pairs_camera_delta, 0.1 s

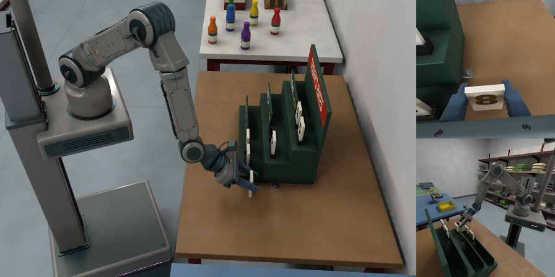R 136 128 1264, 81 45 36, -5 68 -73, 45. Base. Camera 1017, 0 -73 -68

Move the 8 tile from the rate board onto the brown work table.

position x=+0 y=+2 z=+1 rotation rx=+0.0 ry=+0.0 rz=+0.1 grip=-6 | base forward=+0 left=+0 turn_left=+0.0
